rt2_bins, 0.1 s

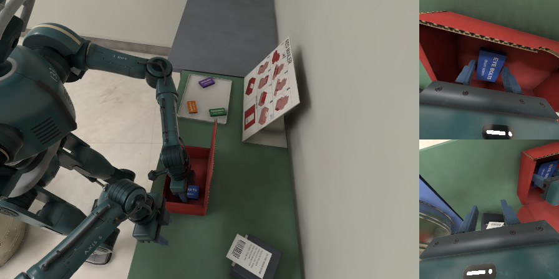R 465 -226 146, 34 -1 -94, -2 100 -1, 50. L 496 -39 22, 21 -1 -98, -1 100 -1, 58. Base. Camera 549 -448 867, 1 61 -79, 99 10 8

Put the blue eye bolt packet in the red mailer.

0 128 128 128 128 128 128 139 128 128 128 128 128 128 106 128 128 128
